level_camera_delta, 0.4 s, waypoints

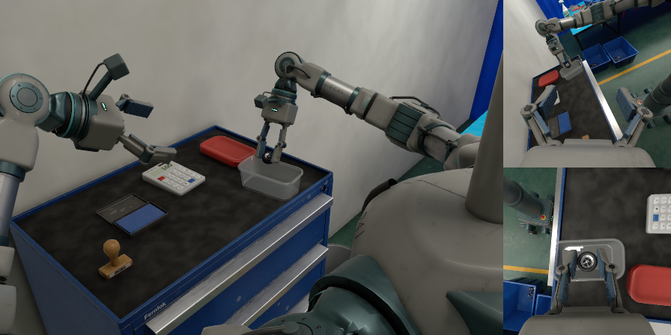R 33 557 995, -26 88 -39, -83 0 56, 34. L -149 327 661, 70 46 55, 44 33 -84, 96. Base. Camera 1621, -1 51 86, 100 1 0

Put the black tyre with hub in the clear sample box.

R499520497500500500490 L500500500 B500500500
